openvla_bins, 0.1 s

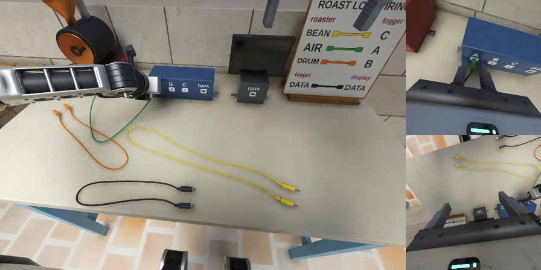R 148 -154 216, 0 64 77, -100 -7 6, 110. L -172 -165 588, 7 -17 98, 100 8 -6, 28. Base. Head 5 50. Camera 415, 0 -64 -77

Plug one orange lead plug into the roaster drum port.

128 128 128 128 128 128 255 117 129 120 127 123 122 65 128 128 128 128 128
